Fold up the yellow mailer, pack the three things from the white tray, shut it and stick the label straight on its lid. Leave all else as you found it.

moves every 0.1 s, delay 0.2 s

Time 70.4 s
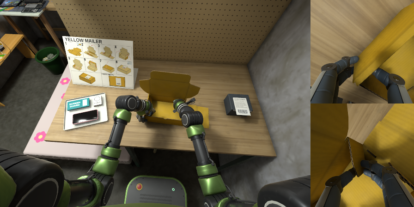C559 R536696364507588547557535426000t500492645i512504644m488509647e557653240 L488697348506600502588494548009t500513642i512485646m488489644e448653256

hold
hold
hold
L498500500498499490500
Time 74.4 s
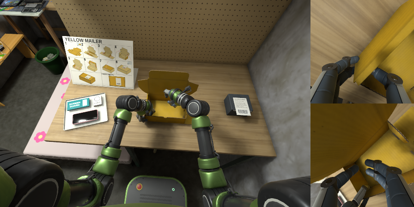C559 R516672366471583548565554447014t500484645i512514646m488515647e556653246 L488696347507600501588493548006t500511643i512485646m488490644e448653255

R444508512501494514500
R454510509501497510500
R465510506
R475508503
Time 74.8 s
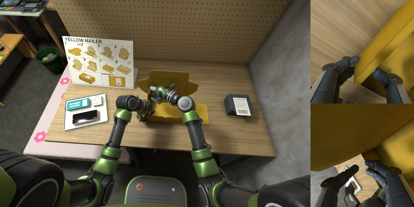C559 R494673371448573545558569456014t500484645i512514646m488515647e554652254 L488696347507600501588493548005t500511643i512486646m488490644e448653255

R485505501500500502500
hold
hold
hold
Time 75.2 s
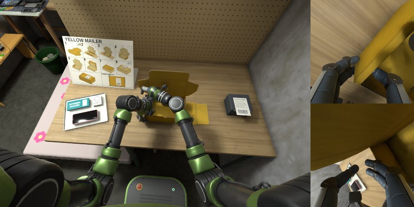C559 R484676372444570544555572457014t500484645i512514646m488515647e552651258 L488696347507600501588493548005t500511643i512486646m488491644e448653255

hold
hold
hold
R501499498
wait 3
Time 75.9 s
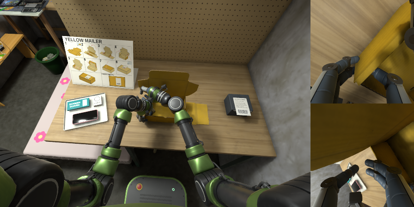C559 R484676372443569544554572457014t500484645i512514646m488515647e552651258 L488696347507600501588493548005t500511643i512486646m488491644e448653255

R500506500500497499500 Lt500490496i500517492m500504499
R501510501500494500500
R502511501501494500500
R502508500
R501506499
